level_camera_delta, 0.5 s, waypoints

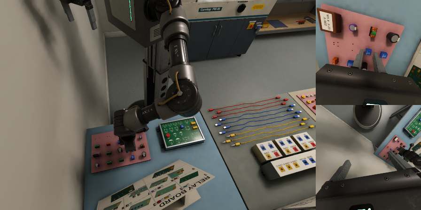R -285 300 625, 0 100 0, 88 0 -47, 110. L -102 772 301, 0 100 0, 24 0 -97, 28. Camera 813, 4 80 60, 100 -5 0

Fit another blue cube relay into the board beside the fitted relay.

R500500500500501500500 L500513501500500500484
